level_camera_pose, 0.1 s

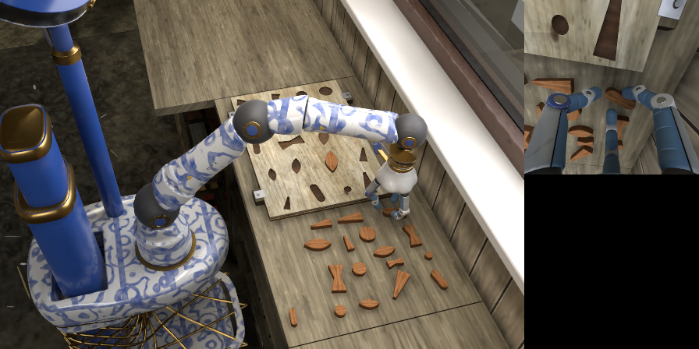R 302 1109 884, -1 100 1, 99 1 -11, 35, tips 0 -25 147, 22 13 146, -22 13 146. Base. Camera 1943, 0 75 66, 100 0 0
R576777471499600501599501489035t500500500i500500500m500500500 B500500500

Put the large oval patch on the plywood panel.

R576779471499600501599501488035
